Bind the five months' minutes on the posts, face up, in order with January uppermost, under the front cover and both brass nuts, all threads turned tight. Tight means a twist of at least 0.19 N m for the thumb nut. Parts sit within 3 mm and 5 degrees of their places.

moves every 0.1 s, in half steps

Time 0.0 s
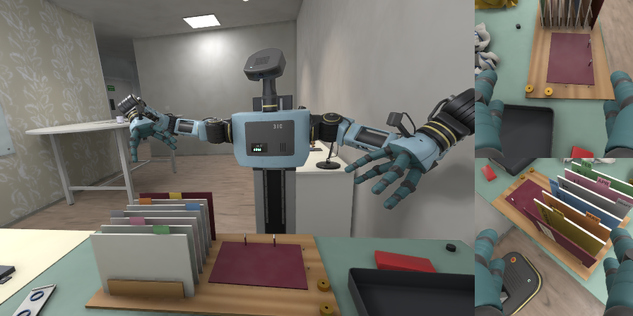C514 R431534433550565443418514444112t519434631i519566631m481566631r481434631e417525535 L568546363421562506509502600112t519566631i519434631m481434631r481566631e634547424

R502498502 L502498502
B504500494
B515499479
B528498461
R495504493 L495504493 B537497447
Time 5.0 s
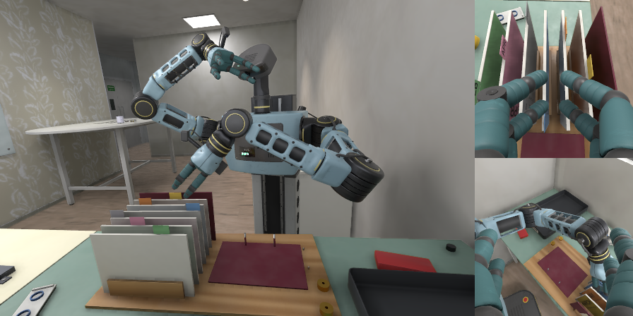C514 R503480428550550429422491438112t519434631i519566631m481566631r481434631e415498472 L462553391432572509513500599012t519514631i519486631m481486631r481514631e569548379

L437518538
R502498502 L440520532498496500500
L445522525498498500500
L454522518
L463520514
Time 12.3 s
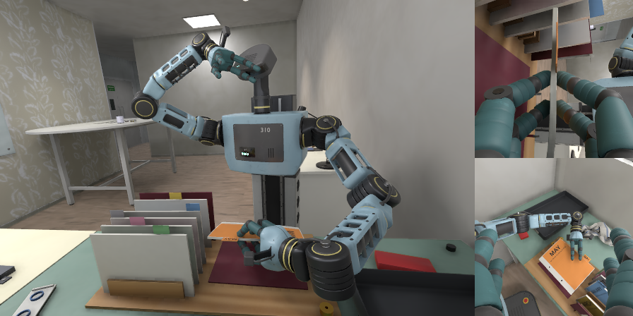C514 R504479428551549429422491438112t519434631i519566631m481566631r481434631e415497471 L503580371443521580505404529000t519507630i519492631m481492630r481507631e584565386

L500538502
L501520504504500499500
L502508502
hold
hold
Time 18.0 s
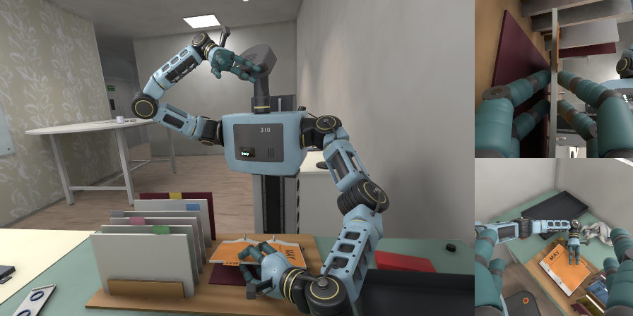C514 R504479428551549429422491438112t519434631i519566631m481566631r481434631e415497471 L503594370443520580503404526005t519510630i519490631m481489631r481510631e579568388

Lt500506500i500493500m500494500r500508500
Lr500506500
Lt500503501i500497500
hold
L500498500498500498500
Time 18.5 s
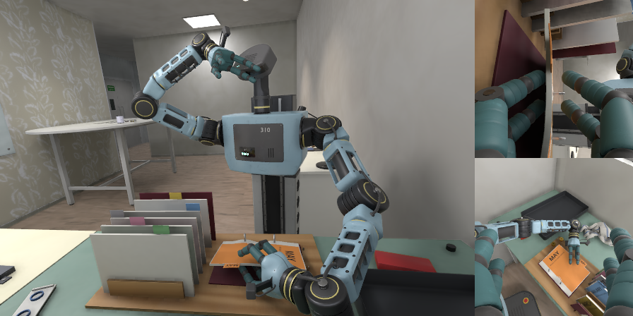C514 R504479428551549429422491438112t519434631i519566631m481566631r481434631e415497471 L503594370443520580503404526016t519516631i519484631m481483631r481516631e579568388

L498500498495500493500
L497502491490498486500
L496504487486496477500
L495506481479494468500
L496506477476492463500
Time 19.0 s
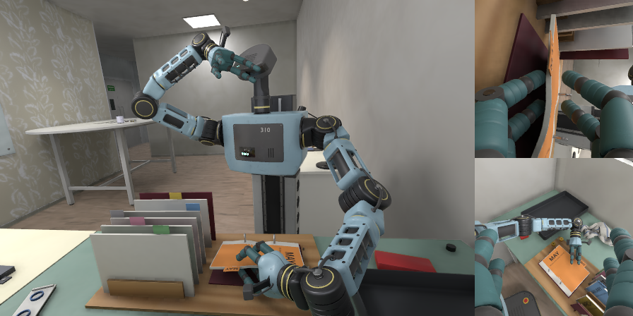C514 R504479428551549429422491438112t519434631i519566631m481566631r481434631e415497471 L502595368445533576491406534016t519516631i519484631m481483631r481516631e579566386

L494508475474492461500
L494508477476492461500
L494506477479492468500
L496504477484494475500
L498502475489496484500
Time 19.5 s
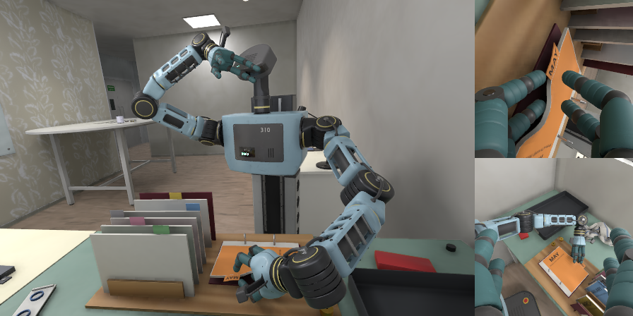C514 R504479428551549429422491438112t519434631i519566631m481566631r481434631e415497471 L501597363451555568469416545016t519516631i519484631m481483631r481516631e579561383

L499496473
L499476473
L498452475
L500424480
L499410484
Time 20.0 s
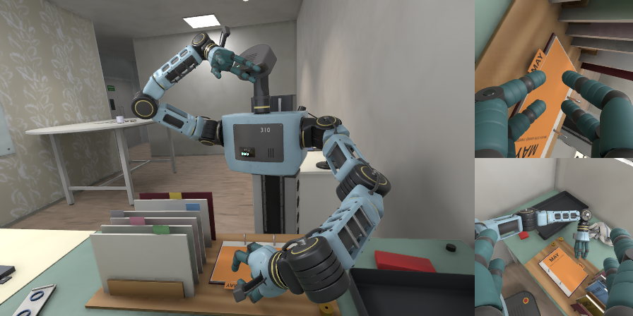C514 R504479428551549429422491438112t519434631i519566631m481566631r481434631e415497471 L501590357452557566466418547016t519516631i519484631m481483631r481516631e575556381

L500416488
L499434492
L501460496
L500480500
hold
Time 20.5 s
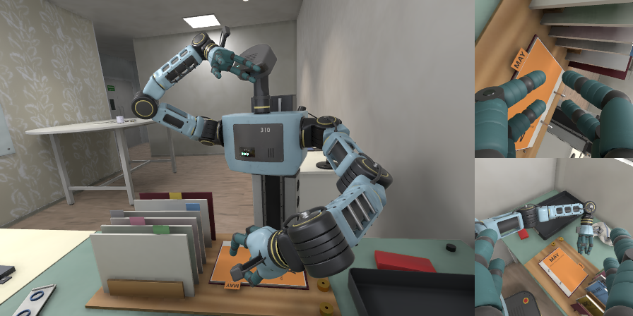C514 R504479428551549429422491438112t519434631i519566631m481566631r481434631e415497472 L501580356452558566466418547016t519516631i519484631m481483631r481516631e574551380

hold
hold
hold
L499490504495502503500t500498499i500503499m500503499r500497499
L495480507487504506500t500493498i500510497m500510497r500490497
L488462510473506514500t500497499i500503499m500503499r500496499
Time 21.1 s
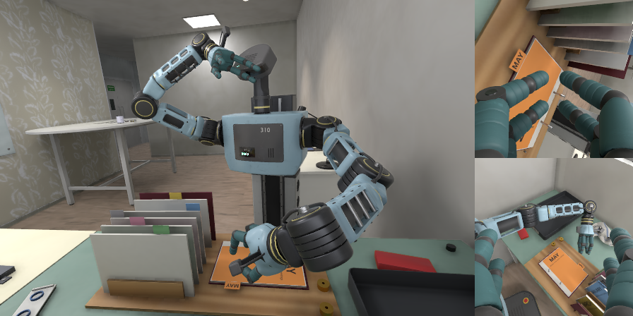C514 R504479428551549429422491438112t519434631i519566631m481566631r481434631e415497472 L500579356452558566468419549010t519513630i519487630m481486630r481513630e575551380

L483444515460508519500t500494498i500509497m500509497r500490497
L478428519449512524500t500503502i500496502m500497502r500504502
L474418522442514528500t500503502
L470414523438516530500t500504501r500506502
L465414524436516531500
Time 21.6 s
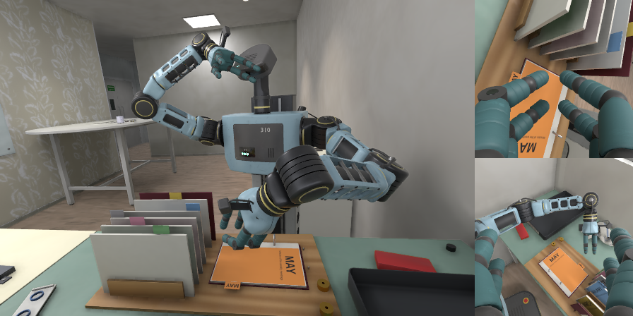C514 R504479428551549429422491438112t519434631i519566631m481566631r481434631e415497471 L495565359446570546486438577011t519514631i519487631m481487631r481513631e582548379

L457418527436516531500
L442426528436516531500
L421442533436516531500
L398456537438516532500
L377476539442514528500
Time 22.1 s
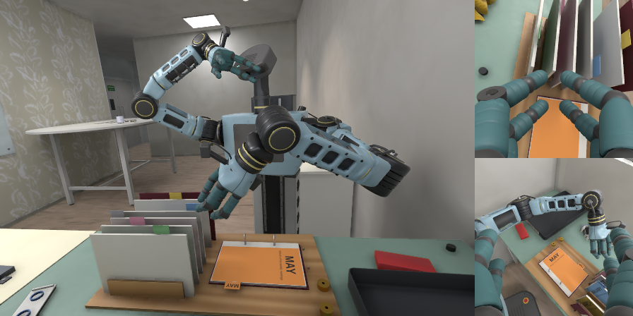C514 R504479428551549429422491438112t519434631i519566631m481566631r481434631e415497471 L481553364435573521504476597012t519514631i519486631m481486631r481514631e582545378

L363496541449512526500
L364516535460508519500
L373530530471506515500
L401536521
L430532514
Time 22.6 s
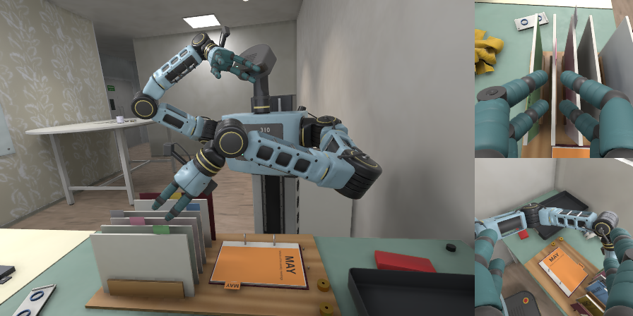C514 R504479428551549429422491438112t519434631i519566631m481566631r481434631e415497471 L458556369428569509511498599012t519514631i519486631m481486631r481514631e568546379

L462522508
hold
hold
L500502502
hold
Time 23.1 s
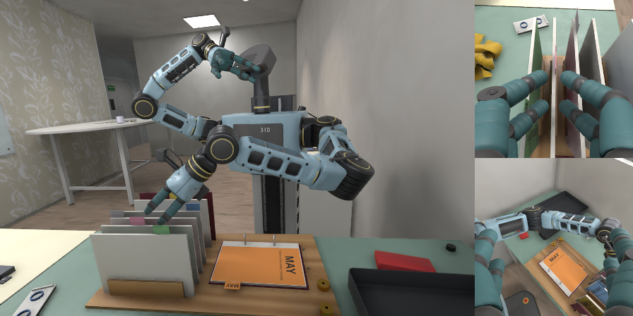C514 R504479428551549429422491438112t519434631i519566631m481566631r481434631e415497471 L453559370427568508510500599012t519514631i519486631m481486631r481514631e564547380

hold
L496510501
L491522503
L485536503
L481546505
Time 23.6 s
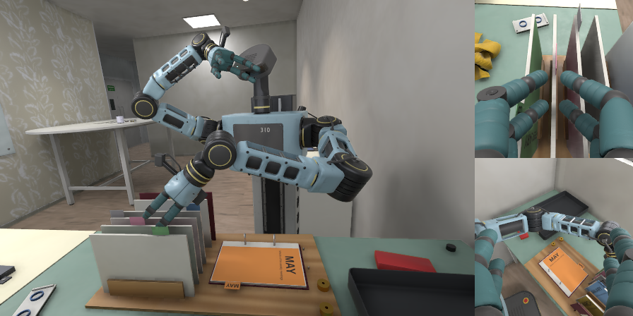C514 R504479428551549429422491438112t519434631i519566631m481566631r481434631e415497472 L452561370427568508510499599012t519514631i519486631m481486631r481514631e563548380

L479552504498500500500
L479554504
L481550505
L485542503
L491528505
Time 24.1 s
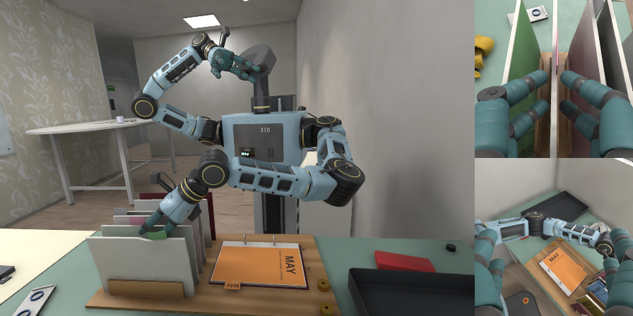C514 R504479428551549429422491438112t519434631i519566631m481566631r481434631e415497471 L447572370428569508510500599012t519514631i519486631m481486631r481514631e560551382

hold
L500504502
Lt500496500i500505500m500505500r500495500
hold
Lt500496500i500506500m500506500r500495500
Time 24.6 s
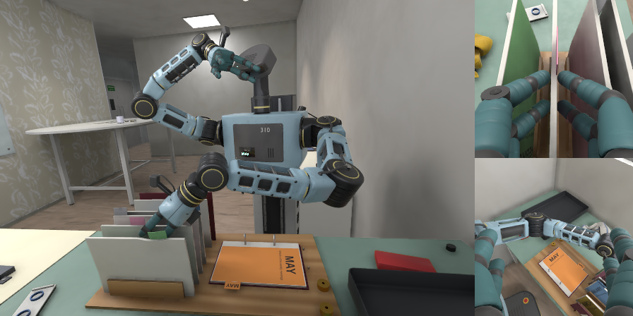C514 R504479428551549429422491438112t519434631i519566631m481566631r481434631e415497471 L447573370428568508510500599005t519511631i519490631m481490631r481510631e560552382

Lt500496500i500506500m500506500r500495500
Lt500496501i500503500m500501500r500499500
Lt500492496i500514493m500515493r500485493
Lt500483490i500528482m500528482r500471482
Lt500476484i500538471m500538471r500463472
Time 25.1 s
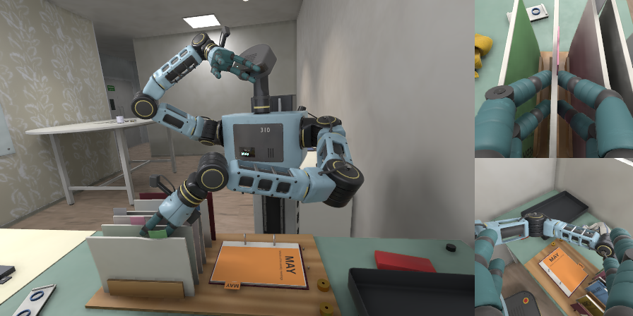C514 R504479428551549429422491438112t519434631i519566631m481566631r481434631e415497471 L447573370428568507510500599000t519508630i519493631m481493631r481508631e560552382

Lt500477485i500536472m500536472
hold
Lt500478486
Li500535473
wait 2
L508488501
L514472500
L529444499
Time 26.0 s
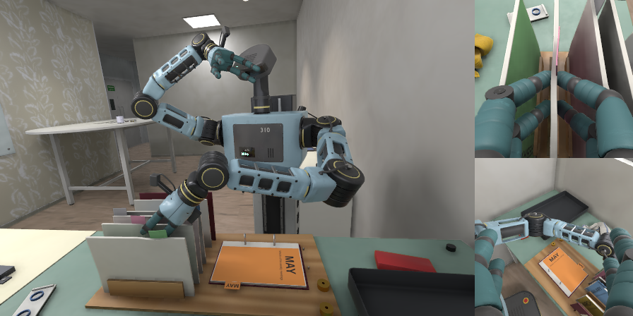C514 R504479428551549429422491438112t519434631i519566631m481566631r481434631e415497471 L447572370428569507510500599000t518508630i519493631m481493631r481508631e561552382

L543420497
L572414494
L599420491
L626442488
L641466486
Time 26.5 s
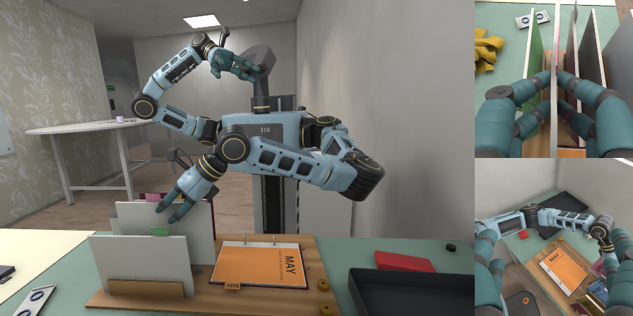C514 R504479428551549429422491438112t519434631i519566631m481566631r481434631e415497472 L461558369427568507510501599000t519508630i519493631m481493631r481508631e572547379

L649482486
L651490486
L653492486502502500500
L653494484506502499500
L647496483517502497500
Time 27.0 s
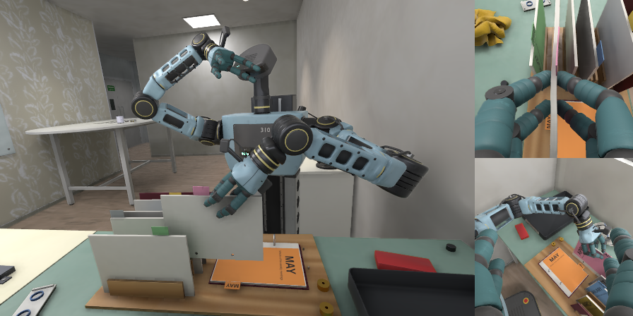C514 R504479428551549429422491438112t519434631i519566631m481566631r481434631e415497471 L490555365427568507510500599000t518508630i519493631m481493631r481508631e597548382

L637500481529502495500
L604506484544502493500
L570512486554502491500
L539518489562502493500
L517526493565502491500
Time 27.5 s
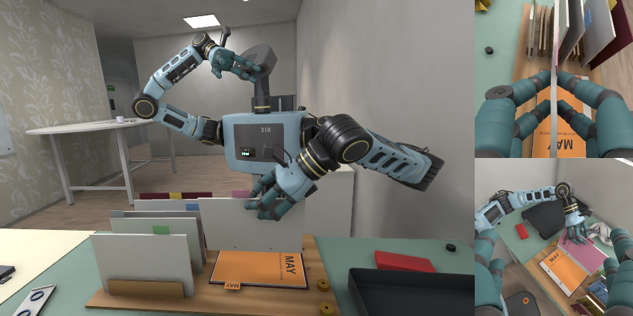C514 R504479428551549429422491438112t519434631i519566631m481566631r481434631e415498471 L509556362429566526510473596000t518508630i519493631m481493631r481508631e608548386

L507532497565502491500
L502538500565502491500
L502542502564502493500
L501548506562502493500
L502554511562502493500
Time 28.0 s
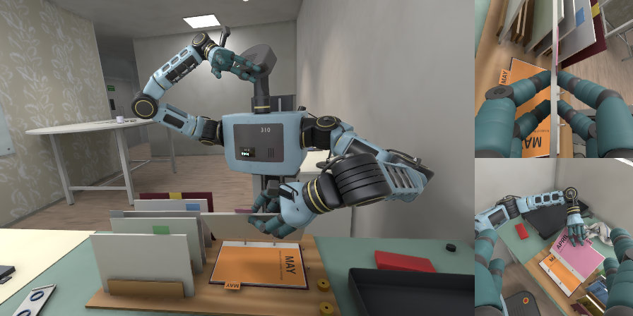C514 R504479428551549429422491438112t519434631i519566631m481566631r481434631e415497471 L510563362433552554509434575000t518508630i519493631m481493631r481508631e601553385

L502558514563502491500
L503562519563502491500
L504564523563502491500
L503570529558502492500
L505574529554502493500
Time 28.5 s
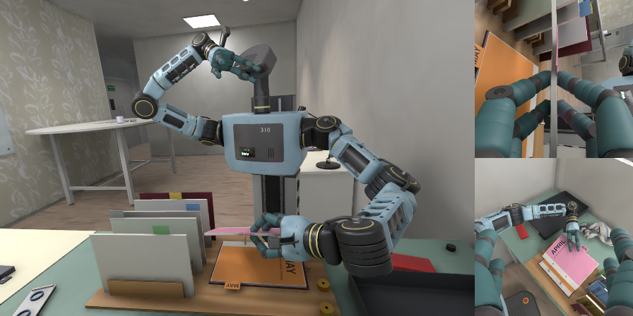C514 R504479428551549429422491438112t519434631i519566631m481566631r481434631e415497471 L511575366436529572506409541000t518508630i519493631m481493631r481508631e595560386

L504568525540500495500t500479487
L503558517525500498500
L500538510
hold
hold
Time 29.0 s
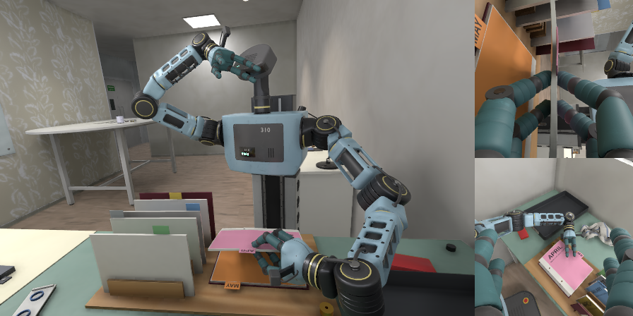C514 R504479428551549429422491438112t519434631i519566631m481566631r481434631e415497471 L511585369437516576504403524000t518508629i519493631m481493631r481508631e592566388

hold
hold
hold
L502504502
L502510502
L502516502500502498500
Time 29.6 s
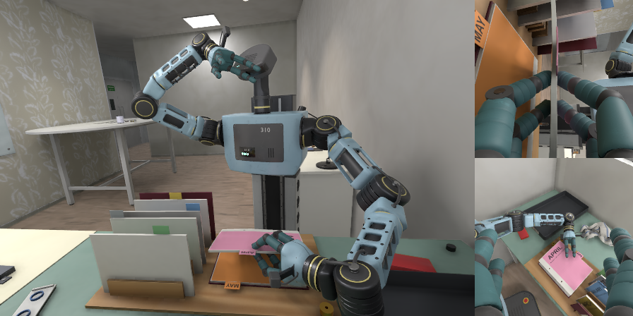C514 R504479428551549429422491438112t519434631i519566631m481566631r481434631e415497471 L511586369437516576504403524000t518508629i519493631m481493631r481508631e592566388

L502518502
L500518502
L500518502
L500520502
L502522502
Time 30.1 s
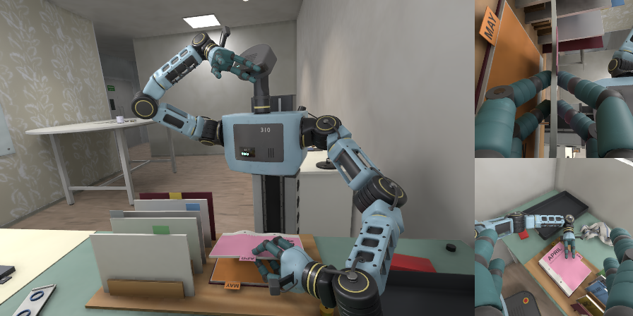C514 R504479428551549429422491438112t519434631i519566631m481566631r481434631e415497471 L511590369438516577503403524000t518508629i519493631m481493631r481508631e590567388

L502518502
hold
hold
hold
hold
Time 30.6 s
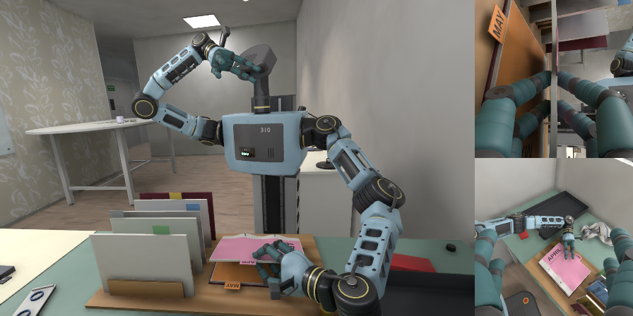C514 R504479428551549429422491438112t519434631i519566631m481566631r481434631e415497471 L511592369438517576503403524000t518508629i519493631m481493631r481508631e589567388

Lt500484491i500528481m500529480r500471481
Lt500494498i500510495m500511495r500489495
Lt500501500i500499500m500499500r500501500
Lt500503500i500497500m500497500r500503500
Lt500505500i500496500m500495500r500505500
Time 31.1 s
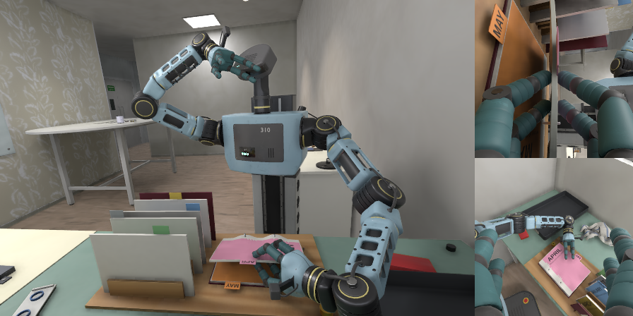C514 R504479428551549429422491438112t519434631i519566631m481566631r481434631e415497471 L511592369438517577503403524005t518511630i519490631m481490631r481510631e589567388

Lt500506501i500493500m500493500r500507500
Lr500505500
Lt500502501
Lm500499500
L500500500498498498500
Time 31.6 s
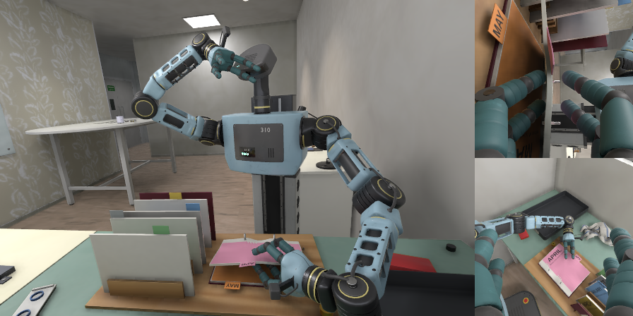C514 R504479428551549429422491438112t519434631i519566631m481566631r481434631e415497471 L511592369438517577503403524016t518516631i519484631m481484631r481516631e589567388

L499502496495498493500
L497504491489496484500
L495508485484496475500
L494510479480494466500
L494512477476494461500
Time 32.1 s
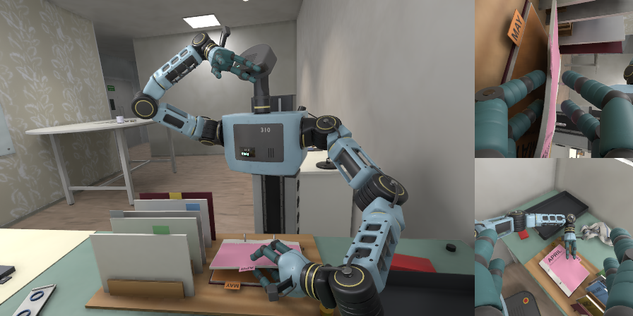C514 R504479428551549429422491438112t519434631i519566631m481566631r481434631e415497471 L511594366439531573490406532016t518516631i519484631m481484631r481516631e590565387

L494512475475492459500
L494512475475492459500
L494512477480492464500
L496508477482494473500
L496504475489496482500
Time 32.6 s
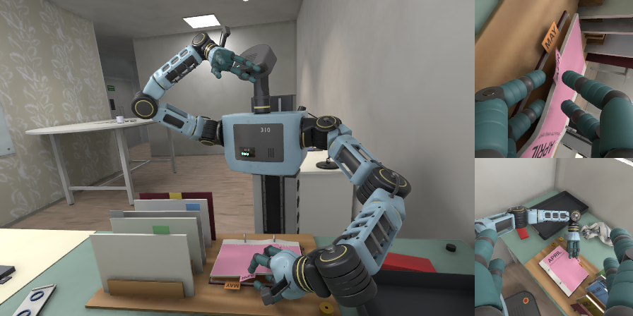C514 R504479428551549429422491438112t519434631i519566631m481566631r481434631e415497471 L510597361447555565466416543016t518516631i519484631m481484631r481516631e589560384

L497498471
L497476471
L498448475t500499500i500501500m500502500r500499500
L494412487493502503500t500496499i500507498m500508498r500494498
L488386500487504506500t500499500i500501500m500502500r500499500
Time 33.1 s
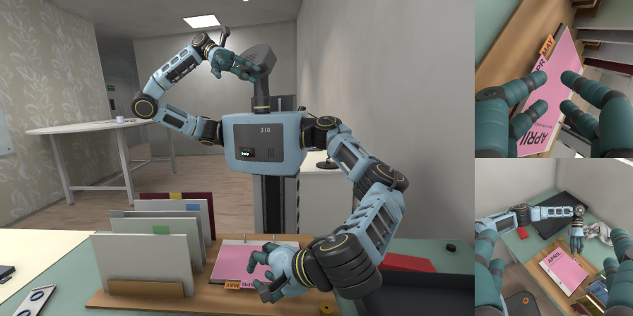C514 R504479428551549429422491438112t519434631i519566631m481566631r481434631e415497471 L509589356448558563464418546011t518514631i519487630m481487631r481513630e585556382

L477376524471510513500t500495498i500507498m500507497r500493498e532456491
L467380547458512519500t500501501i500499501m500498501r500501501
L462394566447516523500t500501501m500498501
L458404578443516526500t500502501
L453412583438518528500m500498500
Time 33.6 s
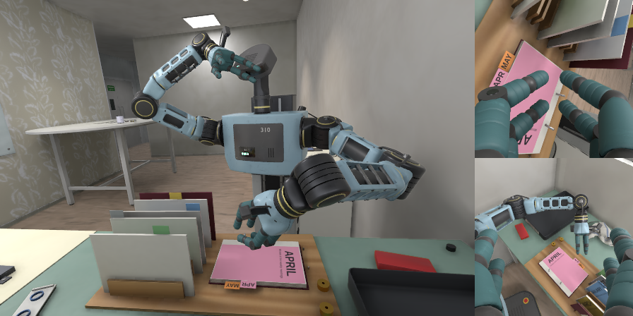C514 R504479428551549429422491438112t519434631i519566631m481566631r481434631e415497471 L502568365445568548479433571011t518514631i519487631m481487631r481513631e593549381

L451416585438518530500
L442422589438518530500
L433430594440518530500
L420442600442518528500
L407454601445518527500
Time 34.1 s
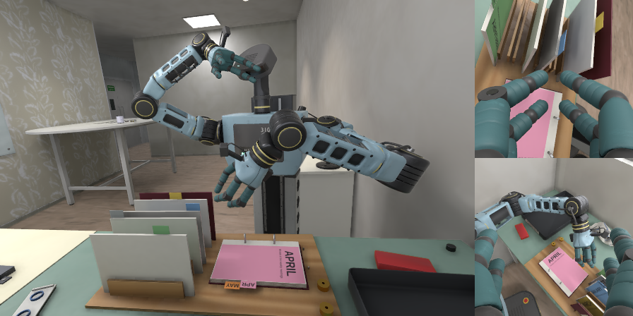C514 R504479428551549429422491438112t519434631i519566631m481566631r481434631e415497471 L489555382436572525498465594011t518514631i519486631m481486631r481514631e595545380

L396470604451516524500
L389482600455514523500
L385496598462512520500
L383508589466510518500
L386522573473508514500
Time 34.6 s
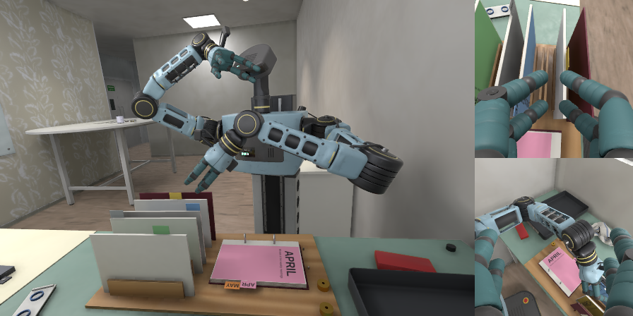C514 R504479428551549429422491438112t519434631i519566631m481566631r481434631e415497471 L467553399428569512509493599011t518514631i519486631m481486631r481514631e578543378

L393534556480504511500
L415536536489502506500
L439530522
L466520510
hold
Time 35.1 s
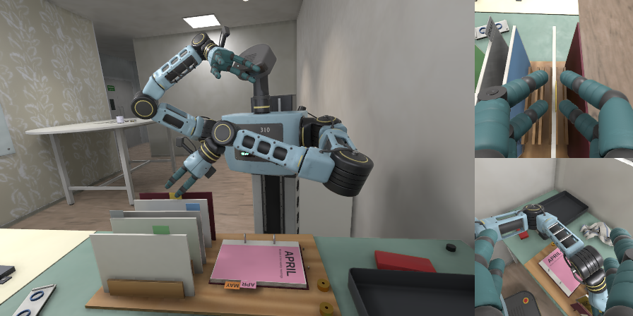C514 R504479428551549429422491438112t519434631i519566631m481566631r481434631e415497471 L453558405426567508511500599011t518514631i519486631m481486631r481514631e564544379

hold
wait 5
L504500501
hold
hold
L502500500
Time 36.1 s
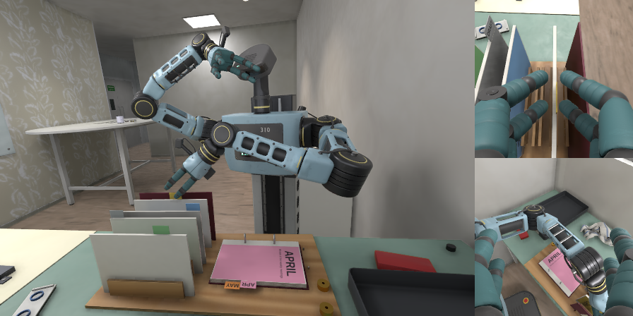C514 R504479428551549429422491438112t519434631i519566631m481566631r481434631e415497471 L453559405426567508511500599011t518514631i519486631m481486631r481514631e563545379

hold
hold
L497510504
L491522505500502500500
L483536503
L478546498
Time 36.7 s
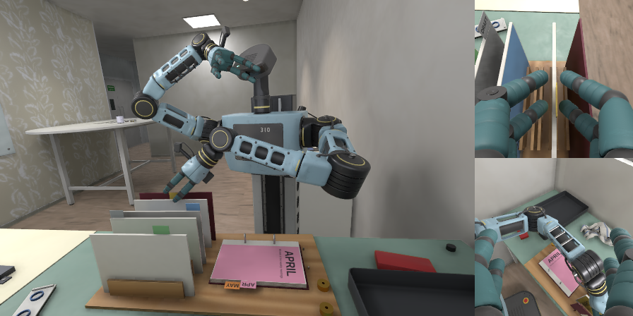C514 R504479428551549429422491438112t519434631i519566631m481566631r481434631e415497471 L451562405426567509512500599011t518514631i519486631m481486631r481514631e562546380

L476552496504500501500
L479554494508500499500
L483550493510498500500
L487542494508498499500
L492528497
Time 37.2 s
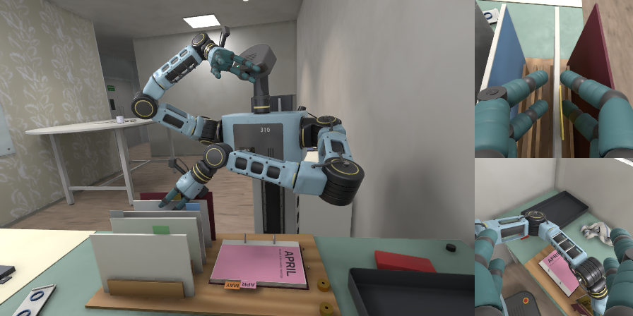C514 R504479428551549429422491438112t519434631i519566631m481566631r481434631e415497471 L447572404427567512511495599011t518514631i519486631m481486631r481514631e561551381

L496514499
hold
Lt500495500i500505500m500504500r500495500
hold
Lt500495500i500506500m500504500r500495500
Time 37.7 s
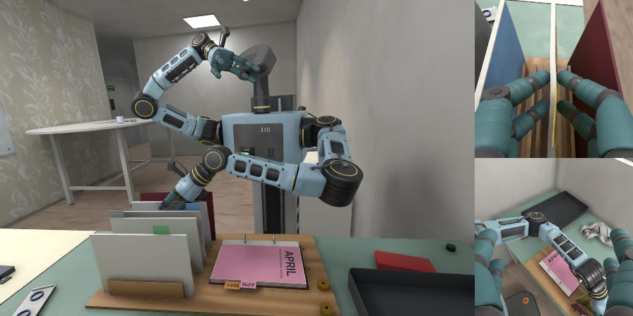C514 R504479428551549429422491438112t519434631i519566631m481566631r481434631e415497471 L446573404427567512511494599004t518510631i519490631m481489631r481510631e560552382

Lt500495500i500506500m500505500r500495500
Lt500499500i500501500r500495500
Lt500494497i500509496m500507497r500492497
Lt500485491i500524486m500521488r500478487
Lt500476486i500535475m500533477r500467476
Lt500475484i500538471m500536473r500464472
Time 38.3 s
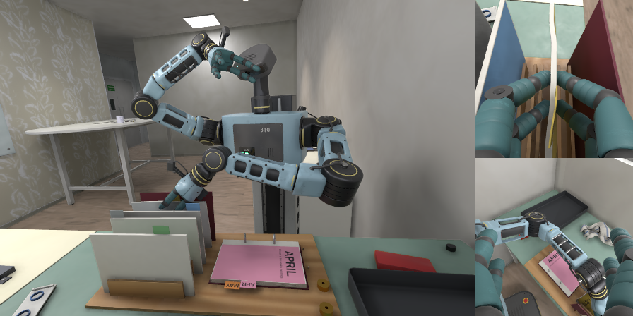C514 R504479428551549429422491438112t519434631i519566631m481566631r481434631e415497471 L446573404427567512511494599000t518507630i519492631m481492630r481507631e560552382

Lm500535474
Lr500465473
Lt500476485
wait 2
L508486501
L514472500
L529442497
L546420494502500500500
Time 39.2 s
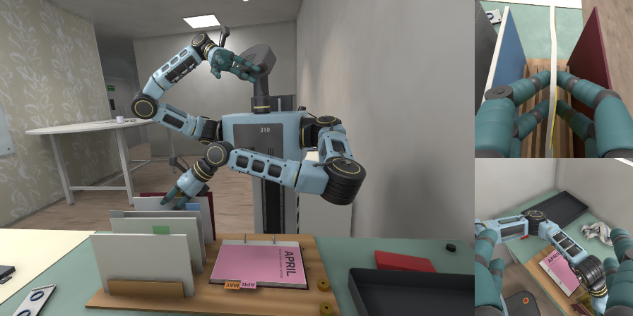C514 R504479428551549429422491438112t519434631i519566631m481566631r481434631e415497471 L449568404427567512511494599000t518507630i519492631m481492630r481507631e561550381

L575412487506500499500
L601422481510500500500
L625444471514502498500
L640468466519502497500
L649486463521502496500
